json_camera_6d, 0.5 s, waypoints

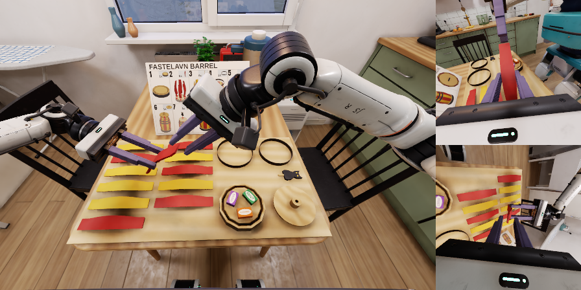R -82 -2 378, -65 38 66, -73 -57 -39, 30. L -173 36 454, 91 40 14, -22 74 -64, 38. Base. Head 0 49. Camera 539, 0 -66 -75
{"right": {"position": [-0.082, -0.002, 0.378], "rotation": [-0.227, 0.733, -0.641, -0.726, -0.566, -0.391], "gripper": 0.030}, "left": {"position": [-0.173, 0.036, 0.454], "rotation": [0.357, -0.548, -0.756, -0.224, 0.736, -0.639], "gripper": 0.038}, "base": [0.000, 0.000, 0.000], "head": [-0.002, 0.850]}

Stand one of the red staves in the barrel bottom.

{"right": {"position": [-0.104, 0.011, 0.400], "rotation": [-0.218, 0.739, -0.638, -0.728, -0.558, -0.398], "gripper": 0.030}, "left": {"position": [-0.173, 0.036, 0.454], "rotation": [0.360, -0.549, -0.755, -0.223, 0.735, -0.640], "gripper": 0.000}, "base": [0.000, 0.000, 0.000], "head": [-0.005, 0.850]}
